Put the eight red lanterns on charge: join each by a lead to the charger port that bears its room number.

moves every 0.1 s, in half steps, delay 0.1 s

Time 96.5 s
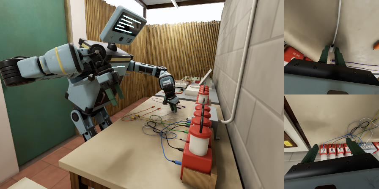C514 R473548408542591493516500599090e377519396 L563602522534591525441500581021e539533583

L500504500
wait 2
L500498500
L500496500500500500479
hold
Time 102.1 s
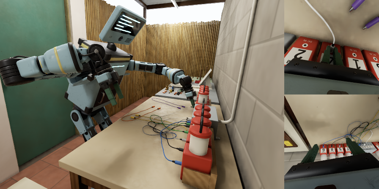C514 R472548408542590493516500599090e377519396 L602594527537592485540499592011e540527598

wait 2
L509502496
L500498500e500490516
L497498501
hold
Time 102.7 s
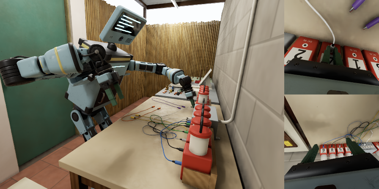C514 R473548408542591493516500599090e377519396 L602594527538591484540499592011e540526599

hold
hold
L500496500500500500510
hold
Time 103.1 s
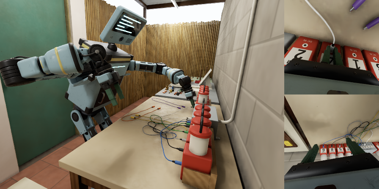C514 R473548408542591493516500599090e377519396 L602594527539591484540499592011e540526600

L499498502
hold
L499500502
L493490503
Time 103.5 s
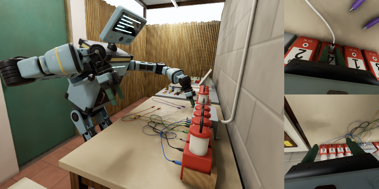C514 R473548408542591493516500599090e377519396 L602594527539591484540500592021e540525600

L487478506
L478462513498502499500
L472454520498506499500
L471464545500522500500
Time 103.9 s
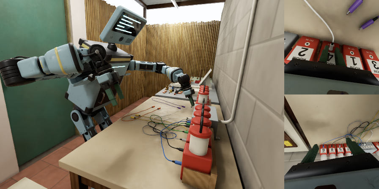C514 R473548408542591493516500599090e377519396 L599590529539590483540500592021e540523604

L471484569502540501500
L473500584499550502500
L473510584499552502500e462498591
L475524576500540500500
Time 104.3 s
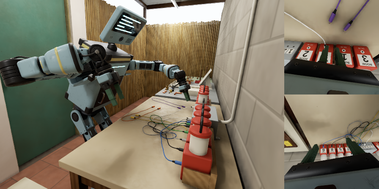C514 R473548408542591493515500599090e377519396 L594584539535590476558499582021e535521621

L478532564500526500500
L482538545502514501500
L489526526
L496514511
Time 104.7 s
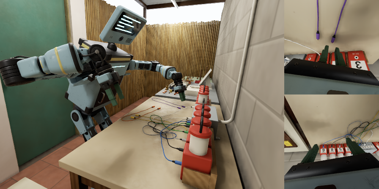C514 R473548408542591493515500599090e377519396 L588591555528590467577499564021e528523634

hold
hold
hold
L503516495
L505532491
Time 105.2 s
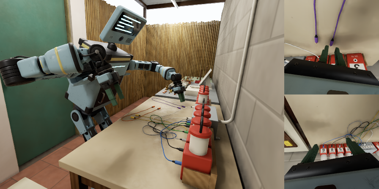C514 R473548408542591493516500599090e377519396 L588593557527591468577499563021e527523635

L507542492
L508540491
L507534492
L504526493
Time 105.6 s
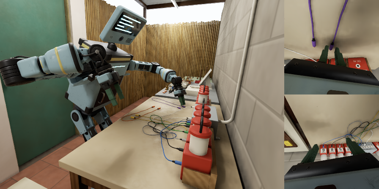C514 R473548408542591493516500599090e377519396 L589600555527591468577499563021e529527632

hold
L500504500
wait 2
L500500500
L500496500500500500479
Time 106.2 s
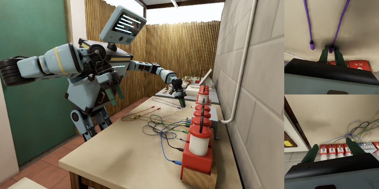C514 R473548408542591493516500599090e377519396 L590603554527591468577499563021e530528630

hold
L500496500
hold
L502496501
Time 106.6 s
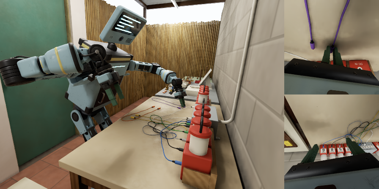C514 R473548408542591493516500599090e377519396 L590603554527591468577499563011e530528630

L503486502
L507470504
L515446509500496500500e498474508
L525434517499488502500e501468505
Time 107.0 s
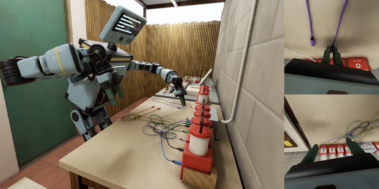C514 R473548408542591493516500599090e377519396 L591598555528591468577499564011e529527631

L545448534499468502500
L563474547500450500500
L574490551500444500500
L569504548500448500500
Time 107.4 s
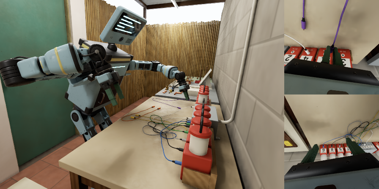C514 R473548408542591493516500599090e377519396 L601589563535591476557500582011e530522631

L553514532501466498500
L533518515501486498500
L516514505
hold
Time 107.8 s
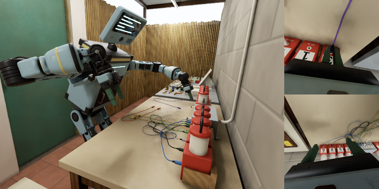C514 R473548408542591493516500599090e377519396 L611592569539591483539500592011e532524627

hold
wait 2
L507508497
L515516495
L520516491
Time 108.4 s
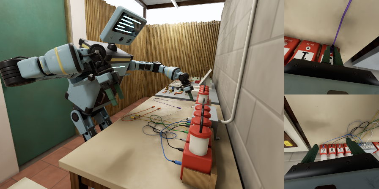C514 R473548408542591493516500599090e377519396 L612592569539590483540500592011e532525626

L522508490
L522500490
L522498490
L525498489e509496473
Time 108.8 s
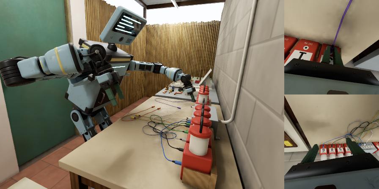C514 R473548408542591493516500599090e377519396 L616595567538591483540500592011e535526621

L526498488
hold
L516498493
hold
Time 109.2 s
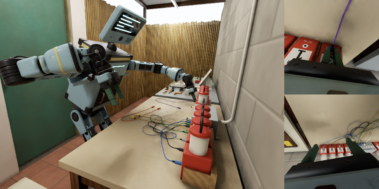C514 R472548408542591493515500599090e377519396 L618595566537592484540500592011e536526617

hold
L507496497
L500496500
L497496501
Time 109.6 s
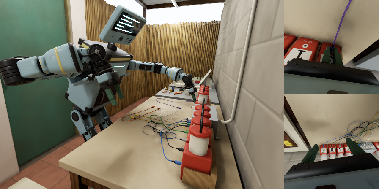C514 R473548408542591493516500599090e377519396 L618595566538591484540500592011e536526617

hold
hold
L498496499500500500510
hold
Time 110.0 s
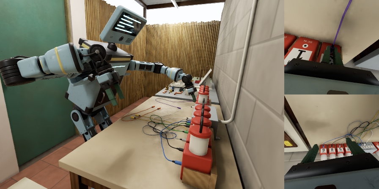C514 R473548408542591493516500599090e377519396 L618595566539591483540500592011e535526619

hold
hold
L499500502
L493488503
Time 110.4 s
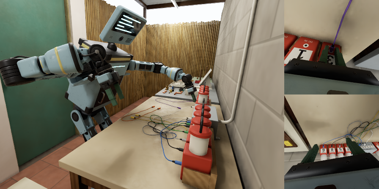C514 R473548408542591493516500599090e377519396 L618594566539591483539500592021e535525619

L487476506
L474460508500502500500
L460452504500506500500
L442460484500518500500
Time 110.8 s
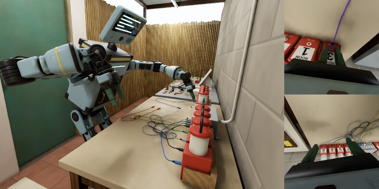C514 R473548408542591493515500599090e377519396 L614588567539591483541500591021e534523623

L427478463500530500500
L416494450500536500500e485490528
L413500446500538500500
L412502445501540503500
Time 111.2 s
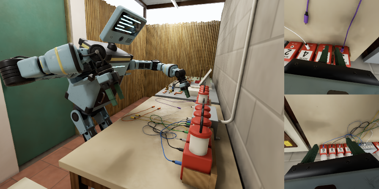C514 R473548408542591493515500599090e377519396 L600583561536590476556499583021e530520631

L414506449501538503500
L425526458499528502500
L441544467500516500500
L461542479
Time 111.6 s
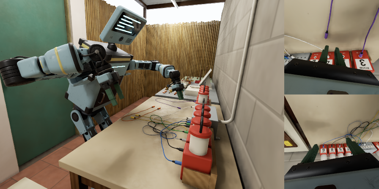C514 R473548408542591493516500599090e377519396 L581587549528591468576500565021e528521633

L477530488
L489516496
hold
hold
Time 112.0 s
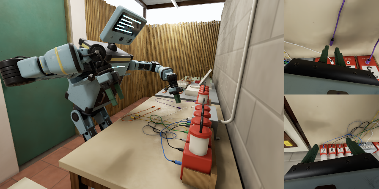C514 R473548408542591493516500599090e377519396 L576593547527591468577499563021e529524633

hold
L504514498e504498493
L506530494
L507538492
L507540492
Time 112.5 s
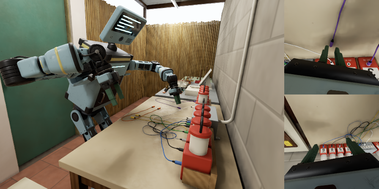C514 R473548408542591493516500599090e377519396 L577595546527591468577499563021e529524631

L505534491
L504526493
L502512497
hold
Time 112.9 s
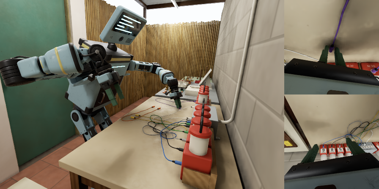C514 R473548408542591493516500599090e377519396 L578603545527591468577500563021e531527628

hold
L502498501
L502496501500500500479
hold
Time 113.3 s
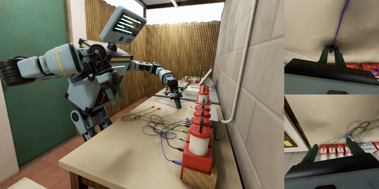C514 R473548408542591493516500599090e377519396 L578603545527591468577499563021e531528628

hold
hold
L498496499
L499484497
L500468493
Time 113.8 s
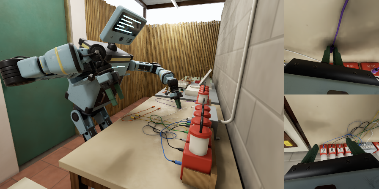C514 R473548408542591493516500599090e377519396 L578602545527591468577499563011e531527628

L499446486
L497430475500498500500e507470492
L494434455500492500500e515470474
L492450432500486500500e525478447
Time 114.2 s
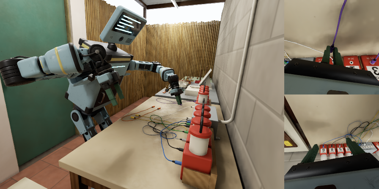C514 R473548408542591493516500599090e377519396 L578592542528591468577499564011e531523628

L490472412500480500500e531490425
L489490402500476500500e532498407
L488502400500474500500e529504396
L489498398500474500500e521502394
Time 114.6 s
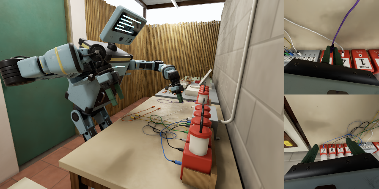C514 R473548408542591493516500599090e377519396 L576585525531591472568500574011e537521613

L488500400500474500500e514504394
L488500400498474499500e507504390
L488502400501474498500e499506385
L490502401501476498500e490506389
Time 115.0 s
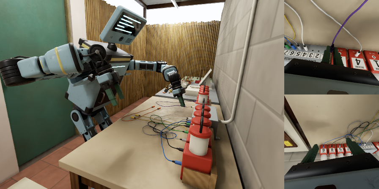C514 R473548408542591493516500599090e377519396 L573585503536591478552500586011e541521590

L496516414500484500500e484514402
L504530430498490499500e482522417
L509532450
L508528467
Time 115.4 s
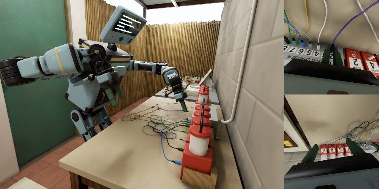C514 R473548408542591493516500599090e377519396 L572588484539591484540499592011e538524568

L505514487
hold
L502500501
hold
